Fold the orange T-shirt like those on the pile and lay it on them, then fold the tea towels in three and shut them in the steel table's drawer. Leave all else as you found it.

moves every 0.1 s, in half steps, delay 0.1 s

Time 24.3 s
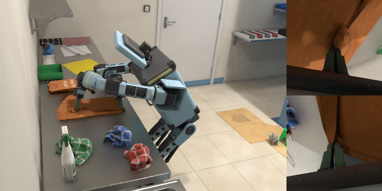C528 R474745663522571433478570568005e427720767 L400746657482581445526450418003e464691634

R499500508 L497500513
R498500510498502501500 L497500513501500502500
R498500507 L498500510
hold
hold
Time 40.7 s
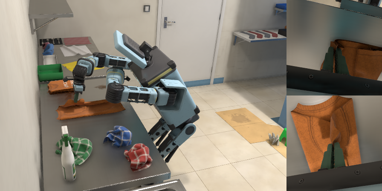C528 R398734663478597493470500595004e428689740 L464744695497599512530512405006e468689612

R513538456498500510500 L506510485505500503500
R512548464496500511500 L504512486506500501500
R509550477496500508500 L501514492506500501500
R504532492497500505500 L500510497
R500510497
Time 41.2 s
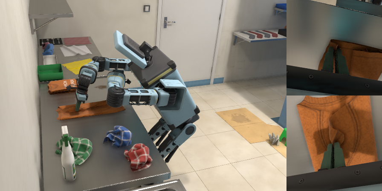C528 R401745655471595491470500595004e428694735 L464747692495599516530517406006e469692607

hold
hold
R500496503493500498540 L500498500490500498540
R498494507485500494540 L500496500479500494540
R496492511481500492539 L500496500475500492536
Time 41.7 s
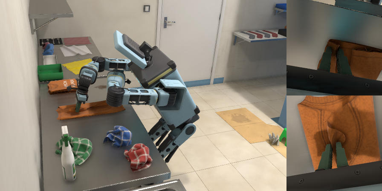C528 R400744656472595486470506595025e427695739 L464746692497600509530510405029e468690611

R496490508479500494500e491502543 L500494500475500492500
R497490505479500494500 L502494499476500493500
R498490507481500492500 L502494499476500493500
R498490507481500492500 L500492500474500493500
R498492504482500494500 L502492499476500493500
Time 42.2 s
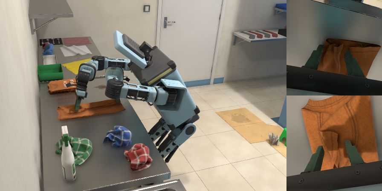C528 R400741658478592468471525592050e425697750 L465744692504599486530485406050e466685623

R504498486487500497500 L504498486483500496500
R512504467 L507502474
R514506457 L511504466496500498500e506490479
R513504456 L511504466496500498500e507492476
R513504459 L510502471
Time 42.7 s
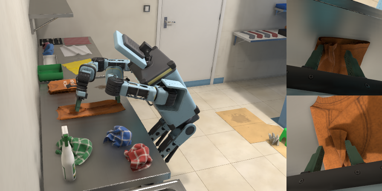C528 R402742650479591463471530591050e425699745 L467745685507597477529476407050e467683622

R511502460 L508500472
R511502460500502503500 L508500472
R513502459498502504500e509490464 L508500472
R511502460498500504500e510492461 L508500472
R509496464500500503500 L507498474
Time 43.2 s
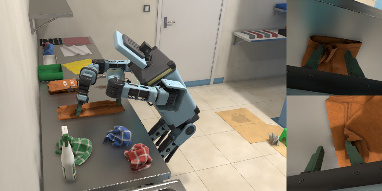C528 R405742639477590463471530591050e428698734 L469745678507597477529476407050e469683615

R503480495506500498500 L501482476504500502500
R497456528512498493500 L496462480511500504500
R494448543514496491500 L496456483513500503500
R494448543515498490500 L495456484511500504500
R494448543516498492500 L493456482511500504500
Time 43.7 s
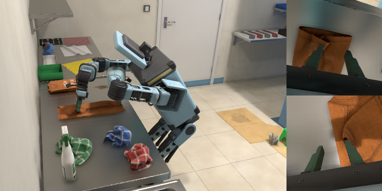C528 R405732644483594472471523593050e429692734 L468736672504599485530485406050e473680604

R494448543516496492500 L496456483513500503500
R494448543517498489500 L496456483513500503500e525484464
R494446543517498489500 L493454482511500504500
R497448544515498490500 L495456484511500504500
R496452542514498491500 L495460484511500504500
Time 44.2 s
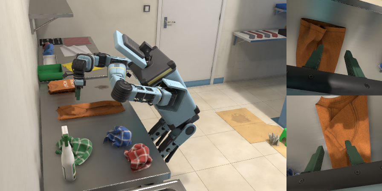C528 R404717656492599485470512595050e430684734 L467724668501600497530496405050e480677594

R496470527509498495500 L497474490507500502500
R498490507
R500500500
hold
R501500504501498502490 L499500498500498500490
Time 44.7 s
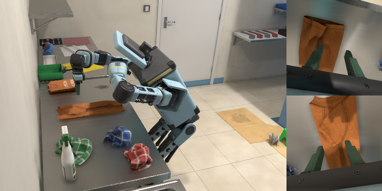C528 R403714659495599489470509595050e431682734 L466720666500600500530500405050e481676592

R512502521501488502500e494492528 L501502494503488497500
R525504539500478503500e486498553 L504504489505476496500
R531504550501472504500e485504564 L505506488503470495500
R532504551501470504500 L504506486503470495500
R531504550501470504500 L506506485505470493500
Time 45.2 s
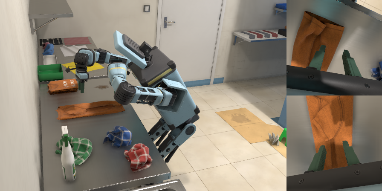C528 R409714670493599489451506587040e428682747 L467721664503600503549501413040e484677588

R532504549501470504500 L506506485506470495500
R532504549500472503500 L504504486505472496500
R532504551500472503500 L504504486503472495500e518500480
R532504551503470503500 L503506487505470493500e519500479
R532504549503470503500 L504506486506470495500
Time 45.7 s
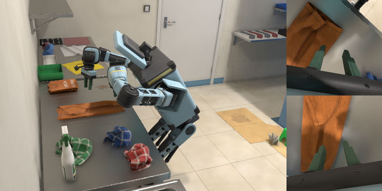C528 R418716683492599487429503570040e427685763 L468723660507599509571502430040e488678583

R532504549501472504500 L504504486505470496500
R531504550501472504500 L504506486503472495500
R531504550501470504500e508506551 L504506486503472495500
R534506545500470503500e510504546 L503506487503472495500
R539514522500472500500 L503510497505470496500
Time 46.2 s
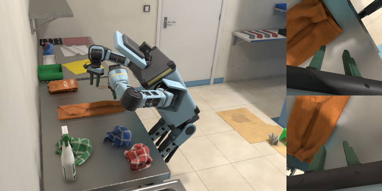C528 R427717696491598485412499548040e429687777 L470724656508599515588500452040e493680577

R542526501500472500500 L503518510506470498500
R546532490500470500500 L503522513506470501500
R548532489499470498500 L501522514506470501500
R548530489499470498500 L503522513506472501500e506498495
R548530489499470498500 L501522514504472499500
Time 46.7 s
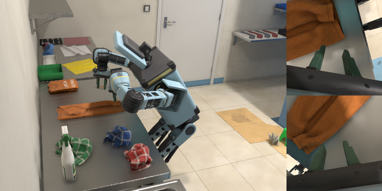C528 R440725695495598482402499522040e428691776 L470730659504598521598501478040e494681576

R548532489499470498500 L501520514504470499500
R546532490498472501500 L501522514506470501500
R546530490498472501500 L503520513506472501500
R549530491499470498500 L503520513504470499500
R548532489499470498500 L503522513504470499500
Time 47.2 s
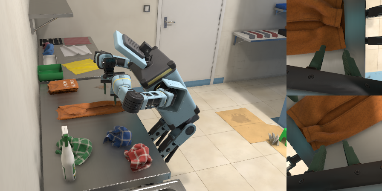C528 R453733692501598480400500494040e426697772 L471736663498597526600501507040e494682576

R546530490497470500500 L501522514506472501500
R546530490499470498500e497512477 L503520513506472501500
R545528492500474500500 L502518512506472501500
R527518496498484501500 L501512507503484500500
R509506498
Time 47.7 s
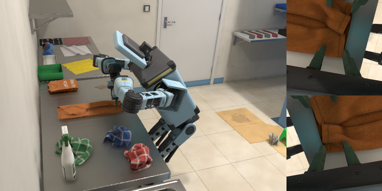C528 R464741690505598480404499470040e425700766 L471741666491596528595500530040e493683576

L500500500500500500500
hold
hold
hold
R497512500502500499500 L496512498
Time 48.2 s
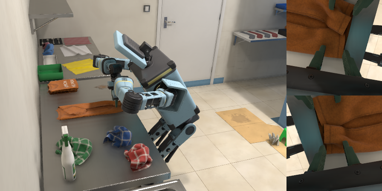C528 R464740690505598480405499470040e425700766 L472741666491596528595500530040e493683576

R496524501 L495524497e499508498
R494528499 L495530494
R496524501 L496528495
R497514500 L499518498
R498504501
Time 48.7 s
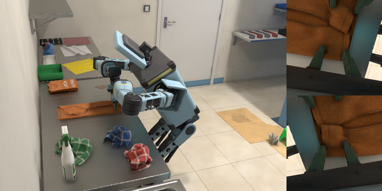C528 R463746690506598480405500470040e425704767 L470747665491596528595500530040e493686575

L500500500
R500500500
hold
R500500500502500499500
R500502500
R500504500 L500504500
